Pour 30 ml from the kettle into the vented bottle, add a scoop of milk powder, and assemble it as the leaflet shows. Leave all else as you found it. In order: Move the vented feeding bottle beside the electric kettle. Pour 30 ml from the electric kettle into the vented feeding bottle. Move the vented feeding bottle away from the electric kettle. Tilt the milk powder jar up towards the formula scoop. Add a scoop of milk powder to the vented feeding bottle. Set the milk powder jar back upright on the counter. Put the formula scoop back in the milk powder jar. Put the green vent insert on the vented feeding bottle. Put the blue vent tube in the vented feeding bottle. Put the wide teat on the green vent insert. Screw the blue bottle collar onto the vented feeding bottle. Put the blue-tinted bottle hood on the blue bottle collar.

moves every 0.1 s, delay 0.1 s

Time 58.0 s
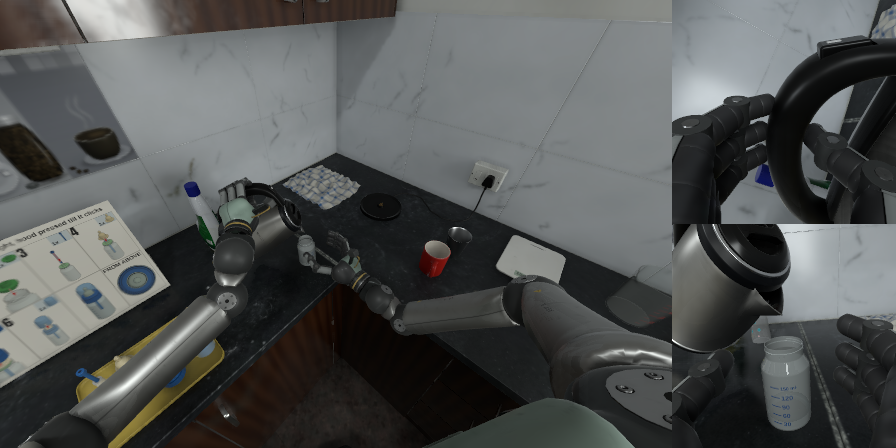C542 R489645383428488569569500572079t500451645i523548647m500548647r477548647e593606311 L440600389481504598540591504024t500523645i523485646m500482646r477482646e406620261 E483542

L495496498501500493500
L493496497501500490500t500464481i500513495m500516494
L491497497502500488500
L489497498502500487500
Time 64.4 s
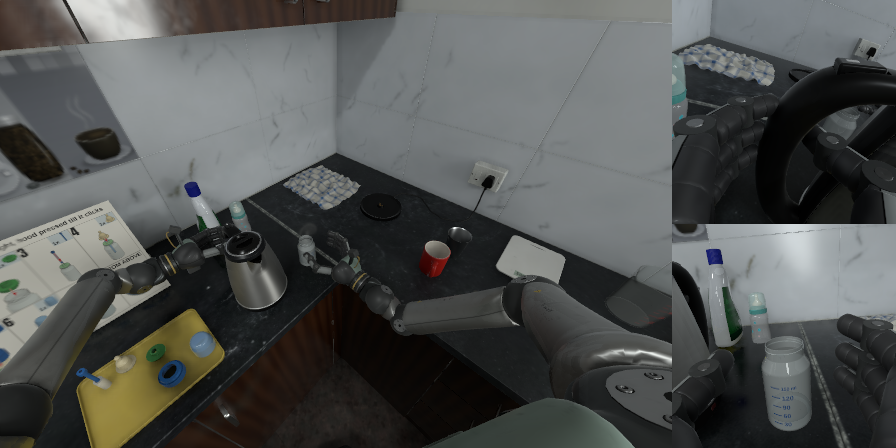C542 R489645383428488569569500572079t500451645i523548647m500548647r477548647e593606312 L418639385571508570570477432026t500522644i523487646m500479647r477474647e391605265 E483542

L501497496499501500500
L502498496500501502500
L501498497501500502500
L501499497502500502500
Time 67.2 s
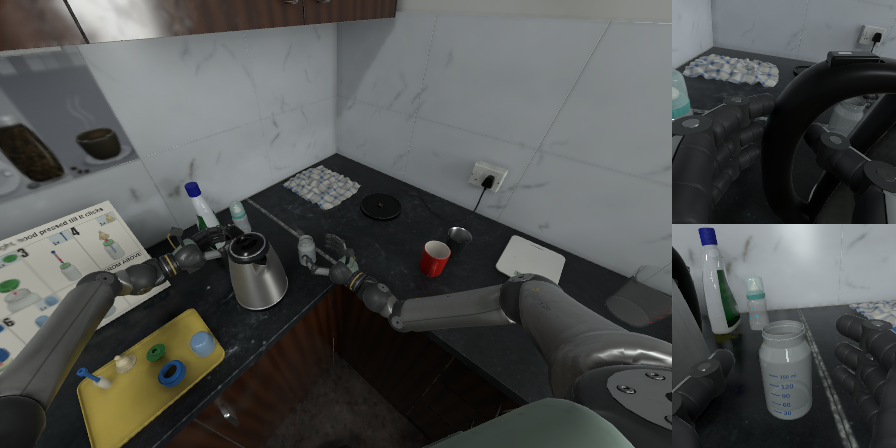C542 R488649385428495569569500572078t500451645i523547647m500547647r477547647e592606313 L419638384570509571572491431030t500525645i523484647m500477647r477474647e390607262 E483542

L501499499t500512500i500484500m500490500r500491500
L501499499t500512500i500483500m500489500r500490499
L502500499t500508500m500493500r500494499
Lt500504500r500498500
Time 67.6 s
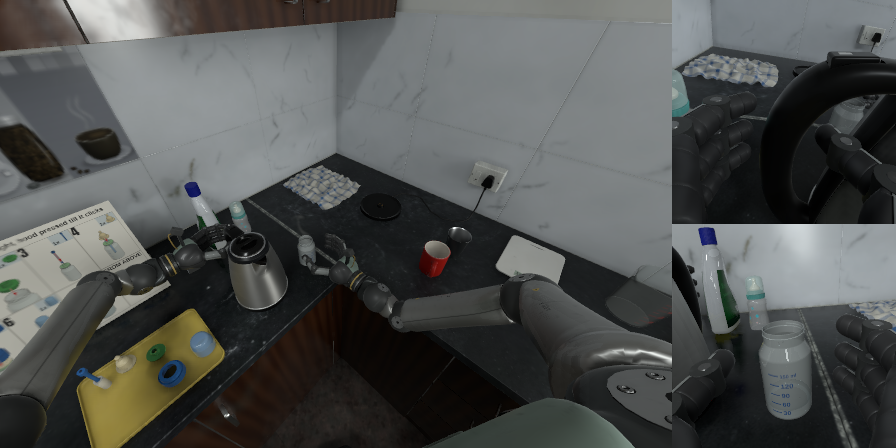C542 R488649385428495569569500572078t500451645i523547647m500547647r477547647e592606313 L419638385570509571572491431051t500535645i523469647m500467647r477465647e390607262 E483542

Lt500501500
hold
Rt500499500
R499503500498500498500 L498499496500500501500
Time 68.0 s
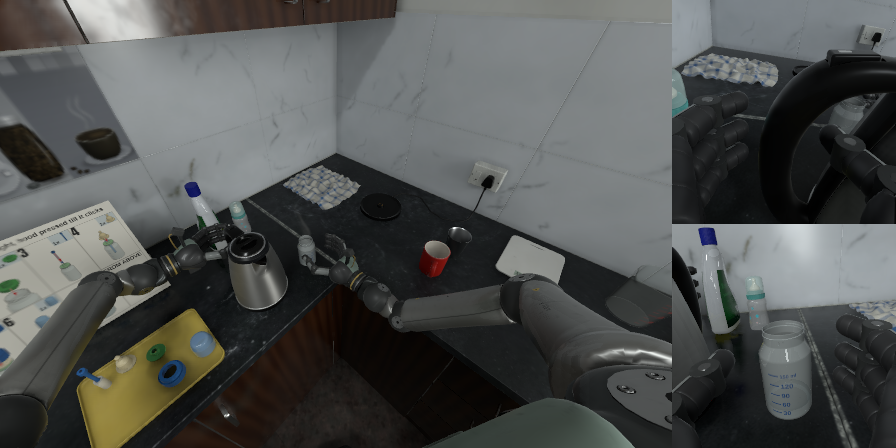C542 R488649385428495569569500572078t500451645i523547647m500547647r477547647e592605313 L420638385570509571572491431055t500537645i523465647m500465647r477464647e390607262 E483542

R496509502496500496500t500503500i500498500m500498500r500498500 L493500491501500501500
R492513506495500495500t500501500r500499500 L488500485502500502500
R488517509494500493500t500503500r500499500 L484498481502501502500
R486514512495500494500t500506500i500497500m500497500r500497500 L482496479503501502500
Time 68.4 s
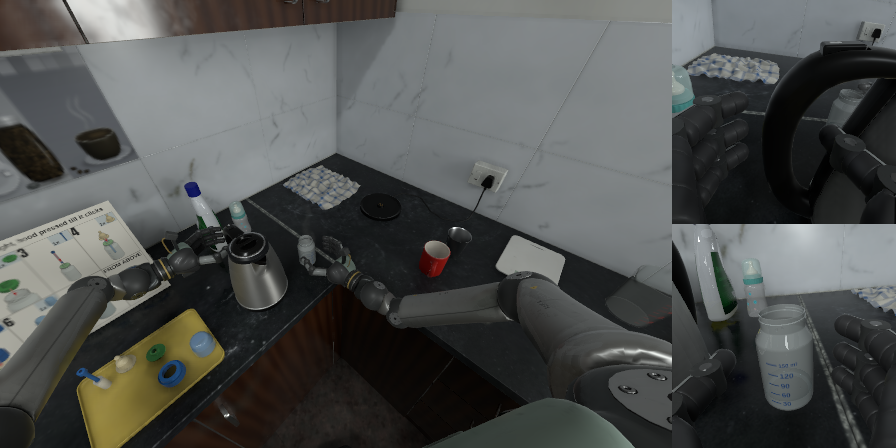C542 R485655387428503569569500572076t500452645i523546647m500546647r477546647e591605314 L415639380569509571572494431055t500537645i523465647m500465647r477464647e388607259 E483542

R485508513497500497500t500499500i500499500m500500499r500500499e482500509 L481495480503500503500
R487504511t500502500i500498500m500498500r500498500e482501508 L484496482503500503500
R490502509t500499500i500499500 L488496485
R495501505t500501500 L494498490501501501500
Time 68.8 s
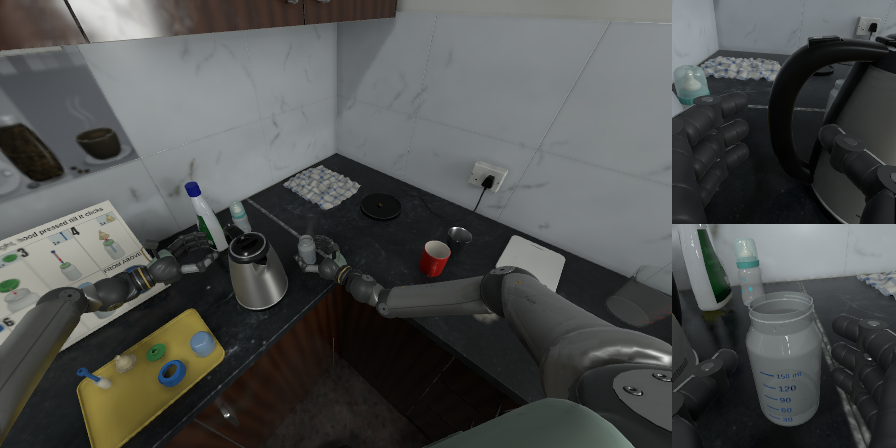C542 R479659393428509569569500572072t500454645i523544647m500544646r477544646e584606317 L407637372569509571572499430055t500537645i523465647m500465647r477464647e383607250 E483542

hold
L501499499500500500500
Rt500499500
Rt500503500i500496500m500496500r500496500
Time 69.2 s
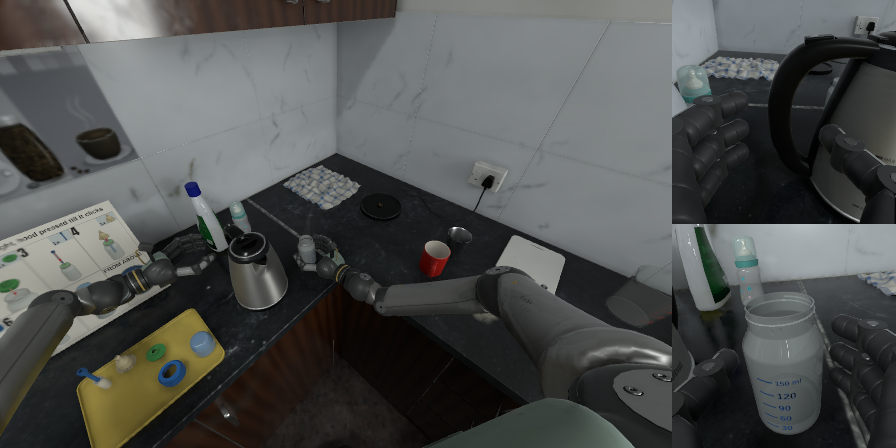C542 R478659394428509569569500572071t500455645i523544647m500544647r477544647e583606317 L407637371570509571572500430055t500537645i523465647m500465647r477464647e382607249 E483542

R500499499t500504500i500495500m500495500r500495500
Ri500495500m500495500r500495500
Rt500505500i500495500m500495500r500495500
Rt500505500i500495500m500495500r500495500
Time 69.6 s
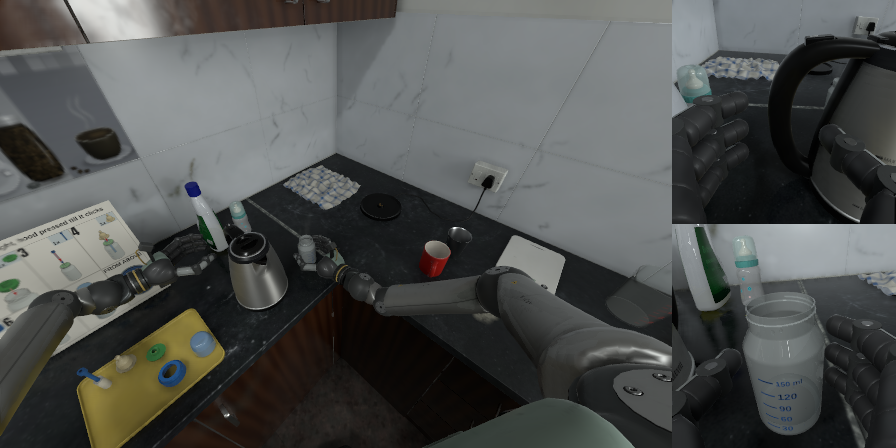C542 R478659394428509569569500572063t500458645i523539647m500538647r477539647e583606317 L407637371570509571572500430055t500537645i523465647m500465647r477464647e382607250 E483542

Rt500505500i500495500m500495500r500495500
Rt500505500i500495500m500495500r500495500
Rt500505500i500495500m500495500r500495500
Rt500500499i500495500m500499500r500499500
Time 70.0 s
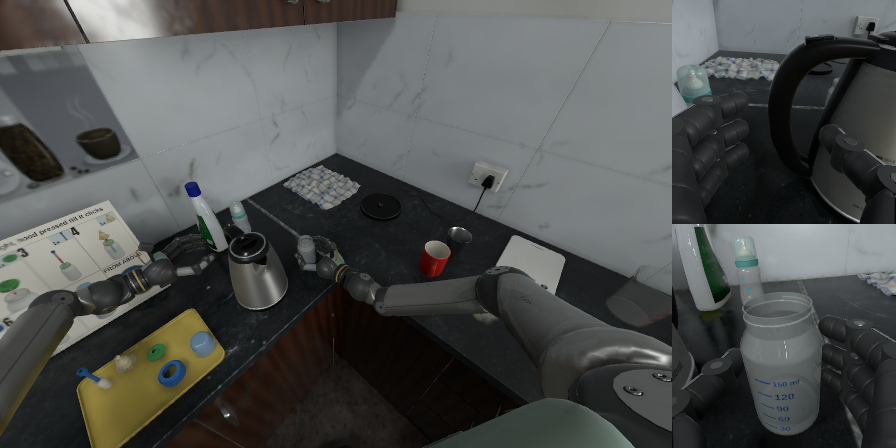C542 R478659394428509569569500572055t500462645i523534647m500534647r477535647e583606317 L407637371570509571572500430055t500537645i523465647m500465647r477464647e382607249 E483542

Ri500495500
Rt500503500i500499500m500499500r500499500
Rt500508499i500499499m500497499r500497499
Rt500512499i500497499m500495499r500495499
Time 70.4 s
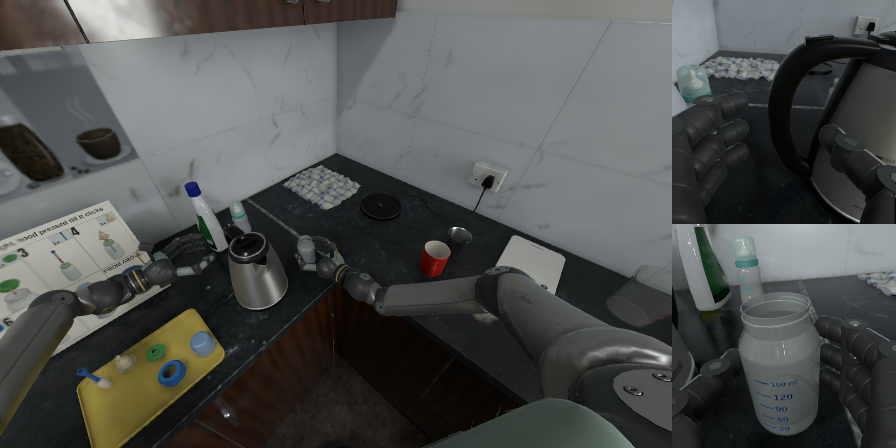C542 R478659394428509569569500572055t500461645i523532647m500534647r477534647e583606317 L407637371570509571572500430055t500537645i523465647m500465647r477464647e382607250 E483542

Rt500512498i500495499m500494499r500494499
hold
hold
R501492499 L495496493500498500500t500501500i500499500m500499500r500499500
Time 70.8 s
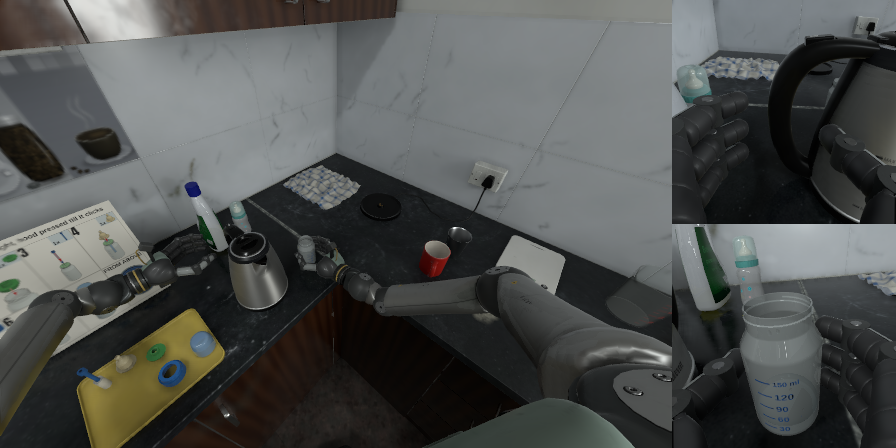C542 R478659394428509569569500572052t500463645i523532646m500533647r477534647e583606317 L407637371570509571572500430055t500537645i523465647m500465647r477464647e382607250 E483542

R502484498 L489493488500495500500t500502500i500498500m500498500
R505475493 L489493486499488501500t500505500i500495500m500495500r500495500
R509470485 L491493487499481501500t500501500i500499500m500499500r500499500
R515472475e526483498 L492493487499477501500t500504500i500496500m500496500r500496500
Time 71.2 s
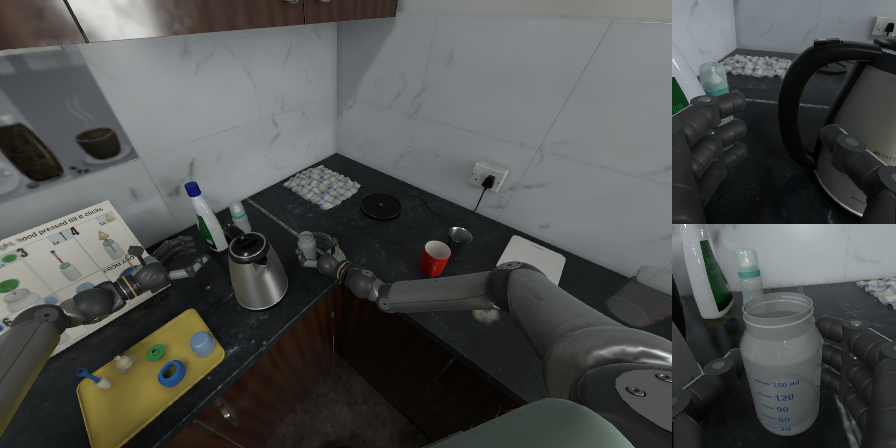C542 R479651391428509569569500572052t500463645i523532646m500534647r477534647e587603317 L402635367560511580580500440060t500539645i523462647m500462647r477462647e381611240 E483542

R521479467e528485494 L491492488499476501500t500502500i500499500m500499500r500499500
R523483463e529489489 L491493489499476500500t500505500i500495500m500495500r500495500
R523484461e529491486 L491493489499477500500t500502500i500499500m500499500r500499500
R520484460e525492486 L490493489500477500500t500504500i500496500m500496500r500496500e520516476
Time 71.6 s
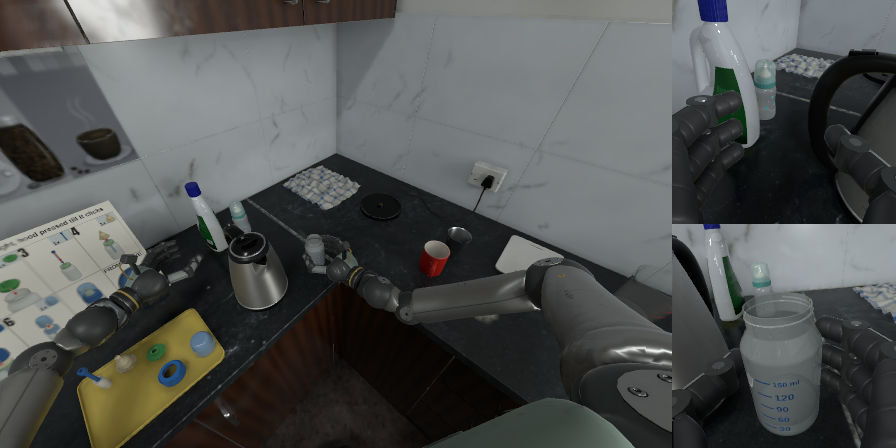C542 R488642377428510569569500572052t500463645i523532646m500534647r477534647e600596315 L397633363528514595596500472065t500542645i523459647m500459647r477459647e387622221 E483542

R515487459e520496486 L491494489500476500500t500502500i500498500m500499500r500499500
R504491459500501501500e509505489 L491494490500476500500t500505500i500495500m500495500r500495500
R494494458500502501500e496514493 L491494490500478501500t500502500i500498500m500498500r500498500
R486497456500503500500 L493496492500482501500t500504500i500496500m500495500r500495500
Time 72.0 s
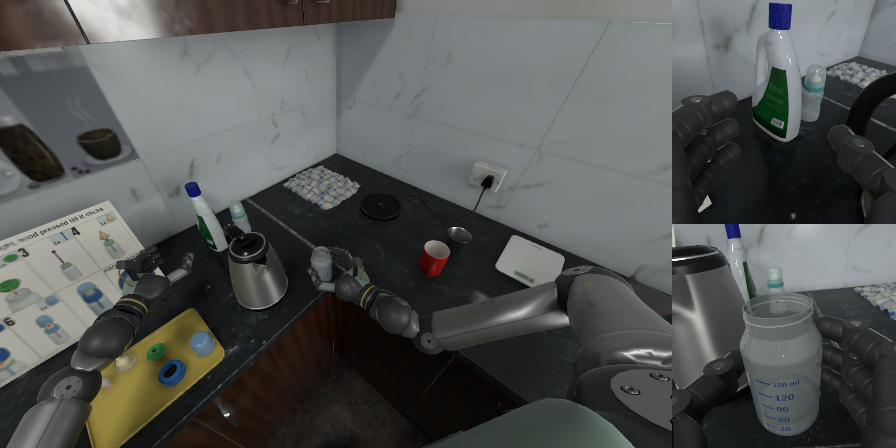C542 R491637357429509570570500571052t500463645i523532646m500534647r477534647e608596308 L390629358489515598599500511073t500546645i523455647m500456647r477456647e400631211 E483542

R482499456501504500500 L496497495501487500500t500507500i500494500m500493500r500494500
R480499456501504501500 L498498498501493500500t500510500i500490500m500490500r500490500
R482499460500503500500 Lt500512500i500489500m500489500r500489500
R486499469500502500500e480524492 L500499499t500512500i500488500m500489500r500488500
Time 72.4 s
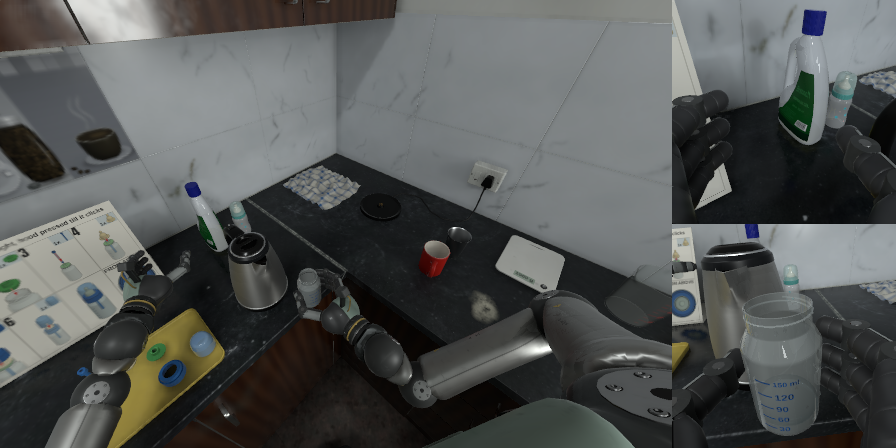C542 R484637341433509573574500568052t500463645i523532646m500534647r477534647e602607305 L389629356477514596597500523087t500552645i523448647m500448647r477448647e407634211 E483542

R491499480e484516495 Lt500512500i500489500m500490500r500489500
R496499491500501500500e492508497 Lr500493500
Re497503499 Lr500497499
R501499499 Lr500499499
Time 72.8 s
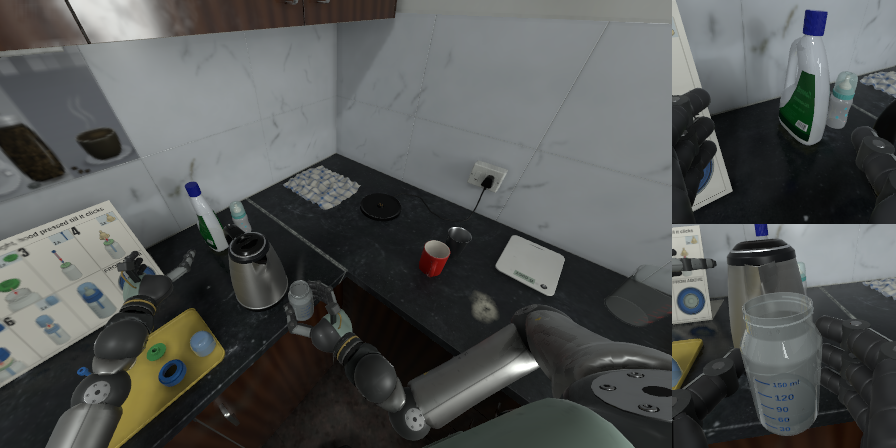C542 R481637334434510575575500566052t500463645i523532646m500534647r477534647e596615302 L389629356477514596597500523110t500564645i523437647m500437647r477437647e407634211 E483542

hold
hold
hold
hold
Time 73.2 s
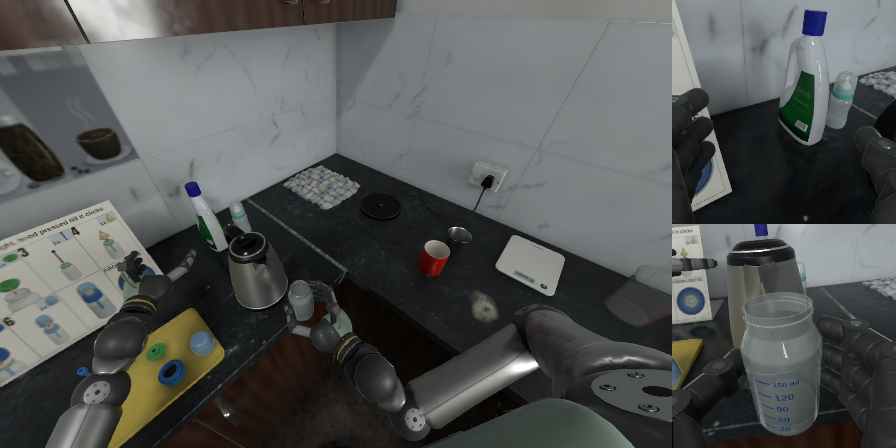C542 R481637334434510575575500566052t500463645i523532646m500534647r477534647e596615302 L389629356477514596597500523112t500566645i523436647m500437647r477436647e407634211 E483542

L500499499
hold
hold
B500503502
